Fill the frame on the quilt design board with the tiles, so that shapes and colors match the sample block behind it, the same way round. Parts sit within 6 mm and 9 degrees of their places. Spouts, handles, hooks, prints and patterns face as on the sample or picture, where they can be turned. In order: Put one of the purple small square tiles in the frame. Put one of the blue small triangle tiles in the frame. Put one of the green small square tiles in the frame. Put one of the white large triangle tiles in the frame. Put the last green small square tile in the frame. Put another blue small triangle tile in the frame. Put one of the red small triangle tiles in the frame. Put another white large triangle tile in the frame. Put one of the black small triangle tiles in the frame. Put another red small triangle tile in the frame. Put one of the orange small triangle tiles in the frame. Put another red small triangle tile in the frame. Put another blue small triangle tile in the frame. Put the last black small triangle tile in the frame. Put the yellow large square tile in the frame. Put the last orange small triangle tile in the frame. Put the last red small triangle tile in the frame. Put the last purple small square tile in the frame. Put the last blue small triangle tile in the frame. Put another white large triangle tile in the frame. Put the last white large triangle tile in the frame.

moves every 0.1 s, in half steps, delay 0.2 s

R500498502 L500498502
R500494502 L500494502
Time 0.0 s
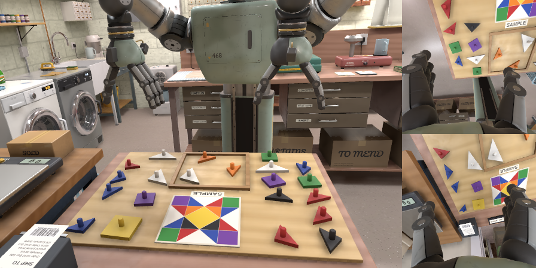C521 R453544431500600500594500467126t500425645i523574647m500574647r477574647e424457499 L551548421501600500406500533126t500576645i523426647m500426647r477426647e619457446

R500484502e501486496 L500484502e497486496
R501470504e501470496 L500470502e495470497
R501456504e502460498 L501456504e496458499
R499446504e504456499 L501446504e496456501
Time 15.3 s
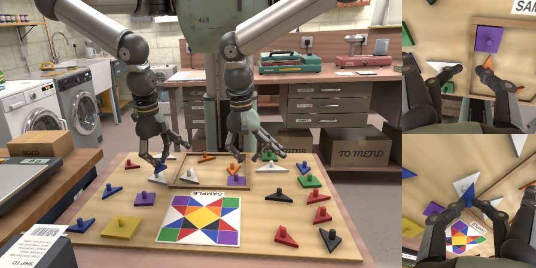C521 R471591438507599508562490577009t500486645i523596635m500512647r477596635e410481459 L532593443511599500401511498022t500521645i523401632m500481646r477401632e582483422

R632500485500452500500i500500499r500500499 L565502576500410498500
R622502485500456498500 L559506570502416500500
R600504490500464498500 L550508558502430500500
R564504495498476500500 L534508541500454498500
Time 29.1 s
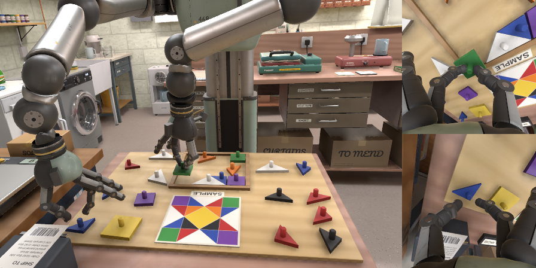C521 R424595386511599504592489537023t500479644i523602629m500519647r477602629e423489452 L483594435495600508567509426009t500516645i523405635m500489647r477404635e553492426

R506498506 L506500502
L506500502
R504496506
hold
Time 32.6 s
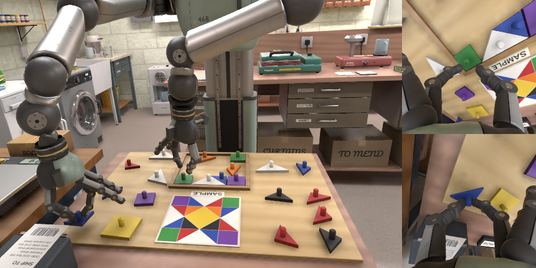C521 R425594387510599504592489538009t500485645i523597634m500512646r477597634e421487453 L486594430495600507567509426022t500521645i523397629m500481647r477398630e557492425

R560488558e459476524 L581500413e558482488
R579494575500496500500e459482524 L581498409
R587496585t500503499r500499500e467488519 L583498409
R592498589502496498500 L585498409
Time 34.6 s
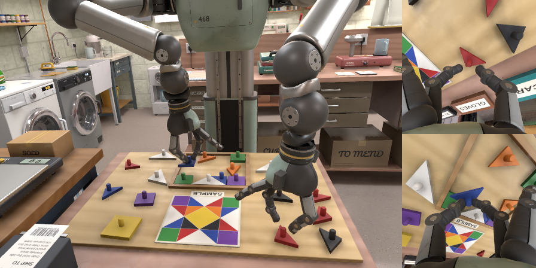C521 R486592445510599505587489547009t500485645i523595635m500512646r477594636e415487456 L539596371494599509567510427022t500521645i523398629m500481647r477397629e577489422

R498498500 L498498504
L498498506
R498498500
L500496504
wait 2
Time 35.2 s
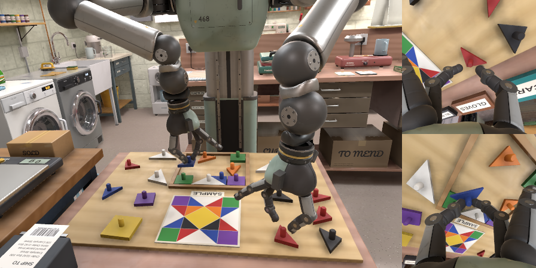C521 R485592445510599505587489547009t500485645i523595635m500512646r477594636e415487456 L538596371494599509567510427022t500521645i523398629m500481647r477397629e577489422

R500510502 L502504504500502500500
R500520502500498500500 L502508504
R500526502 L502514504
R500526500 L500516502
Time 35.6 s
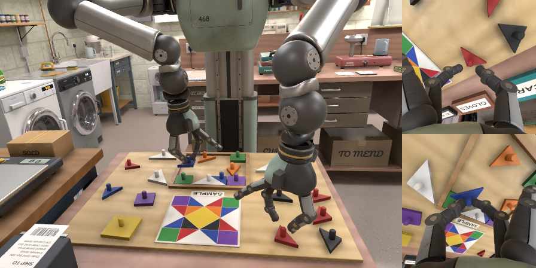C521 R485593445510599505587489547009t500485645i523595635m500512646r477594636e415488456 L538596371494599509567510426022t500521645i523398629m500481647r477397629e577489422

R500522502 L500516504
R500516502 L500512504
R498512502 L502508504
R496508500
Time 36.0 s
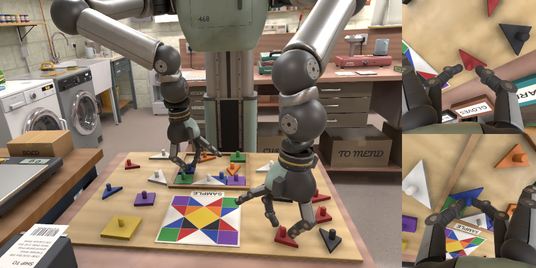C521 R485599445510599505587489548009t500485645i523595635m500512646r477594636e416492456 L538600371494599509567510426022t500521645i523398629m500481647r477397629e576492422

R498504500 L502500502
hold
R500500502
hold
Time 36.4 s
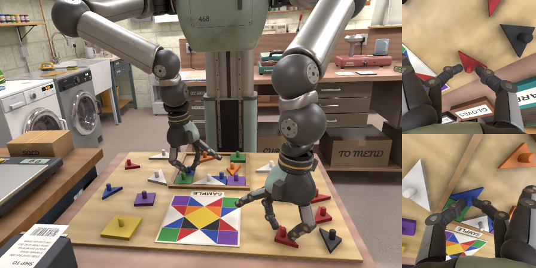C521 R485601444510599505587489548009t500486645i523595635m500513647r477594636e416493456 L539601371494599509567510426022t500521645i523398629m500481647r477397629e575492423

Rt500501499i500502498m500497499 L500498504t500499500m500502500
Rt500501500i500501499m500499500r500501499 Lt500495500m500505500
Rt500499500i500501500m500501500r500501500 L500498504498500502500m500505500
Lt500495500m500505500
Rt500498500m500501500r500501499 Lt500495500m500505500
Rt500498500i500501500m500501500 Lt500495500m500505500
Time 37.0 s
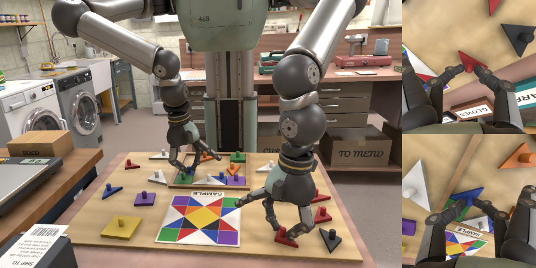C521 R485601444510599505587489548011t500486645i523594636m500514647r477594637e416493456 L539601371493599508567510426014t500517645i523398629m500486647r477397629e577492423

Rt500496500i500501500m500503500 L500496504t500495500m500506500
R500496502t500492501i500502498m500505500r500502498 L500486504t500499499m500504498r500501501
R500492502t500491501i500504496r500506496 L500474504502500498500t500499499i500502502r500503503
R500486502t500494501i500506495r500507495 L500462504i500503502r500504504
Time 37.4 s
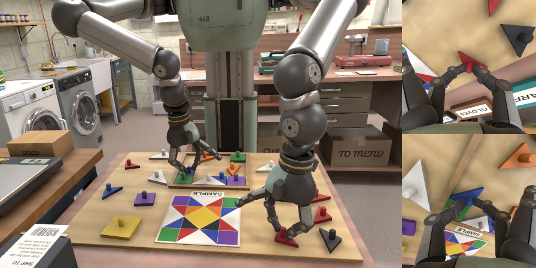C521 R485601444510599505587489548016t500483645i523596635m500516647r477594636e416493456 L538601371493599508566510426009t500514645i523398629m500488648r477398629e577492422

R500478502t500498500r500506495 L496456506500502500500i500503503r500505504
R498470504t500501500i500503497e498476498 L489464522500510500500
R496466506500496500500i500501499r500502498 L476478541500520500500i500504503r500502501
R489472520500482500500i500501499r500504496 L457490566500534500500i500502502m500502499r500502501e496478498
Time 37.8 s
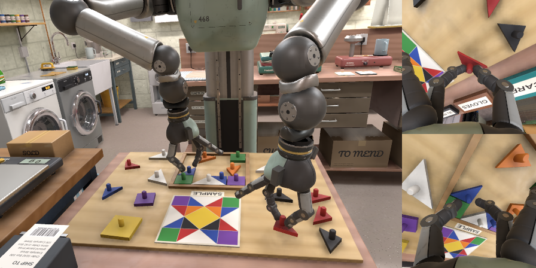C521 R485597444510599505587489548024t500478645i523601630m500519647r477600632e415489456 L537593373494599509564510424009t500515645i523400632m500488646r477403634e579486422

R476482539500466500500r500504496 L445496584500544500500
R456490564500442500500 L436498597500548498500i500502501
R443496580500426502500r500504496 L434496599500548500500i500500499m500503499r500501501
R437500591500416502500r500504496 L434498599502550500500
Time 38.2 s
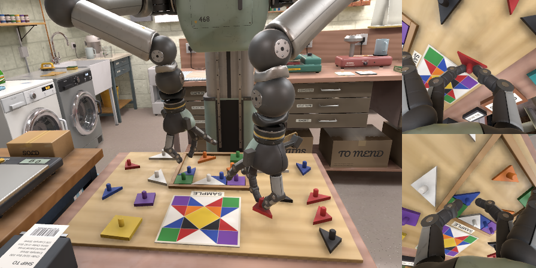C521 R481593450509599507576489564023t500479645i523602629m500519647r477600632e412486458 L528592386497599510543510410010t500515645i523402634m500488646r477405635e580482422

R438502593500412500500e463484529 L436498599502552500500i500501500
R443506584500420500500e467494529 L434498599500552500500
R453510572500434500500e465518535 L436498597500550500500
R470510549500456500500e473528531 L436500599500550500500
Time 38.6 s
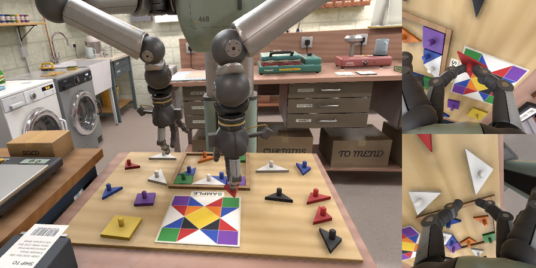C521 R467593469503599510525489596023t500479645i523602629m500519647r477599632e404483464 L513592407501599511506511401010t500515645i523404634m500488646r477405635e573480422

R485506527500476502500e487520515 L438502596500548500500
R496502510e498508502 L443504586502544502500
Re502500498 L453504574502538502500
L472504549500524500500
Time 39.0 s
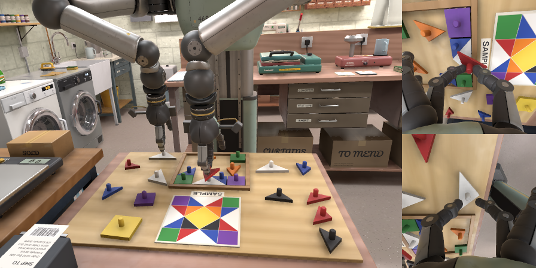C521 R461595478500599510496490599023t500479645i523602629m500519647r477599632e398487470 L497592429505599510466511406010t500515645i523405635m500488646r477405635e555479424

R502498500500500500500 L487504525500512500500
L496502510
hold
hold
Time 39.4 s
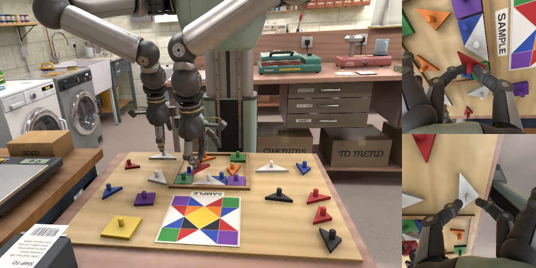C521 R461595478500599510496490599023t500479645i523602629m500519647r477599632e398487470 L493593436507599509455511411010t500515645i523405635m500488646r477405635e549480426

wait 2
R504500502 L502498500
hold
R504498502
hold
